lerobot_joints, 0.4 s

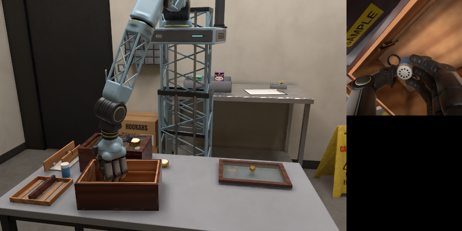R joints -14 83 -19 82 25 25 -78, 720 -41 872, -8 -17 -98, 42 89 -19, 30, tips 0 -26 175, 30 20 177, 0 27 180, -30 19 177. Torso joints 890. Base. Camera 1521 530 1394, -90 -34 -28, -35 94 0
{"j1.pos": -14.3, "j2.pos": 82.8, "j3.pos": -19.2, "j4.pos": 81.7, "j5.pos": 25.3, "j6.pos": 24.6, "j7.pos": -77.6, "grip.pos": 19, "thumb_x.pos": 0.0, "thumb_y.pos": -25.7, "thumb_z.pos": 175.4, "index_x.pos": 30.3, "index_y.pos": 20.0, "index_z.pos": 176.9, "middle_x.pos": 0.0, "middle_y.pos": 27.2, "middle_z.pos": 179.6, "ring_x.pos": -30.3, "ring_y.pos": 18.8, "ring_z.pos": 177.2, "t1.pos": 889.9, "forward.pos": 0.0, "left.pos": 0.0, "turn_left.pos": 0.0}

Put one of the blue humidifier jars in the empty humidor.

{"j1.pos": -11.7, "j2.pos": 80.4, "j3.pos": -18.6, "j4.pos": 85.1, "j5.pos": 24.3, "j6.pos": 22.9, "j7.pos": -79.8, "grip.pos": 10, "thumb_x.pos": 0.0, "thumb_y.pos": -19.0, "thumb_z.pos": 173.4, "index_x.pos": 30.3, "index_y.pos": 19.9, "index_z.pos": 176.9, "middle_x.pos": 0.0, "middle_y.pos": 17.3, "middle_z.pos": 176.9, "ring_x.pos": -30.3, "ring_y.pos": 19.0, "ring_z.pos": 177.2, "t1.pos": 889.9, "forward.pos": 0.0, "left.pos": 0.0, "turn_left.pos": 0.0}
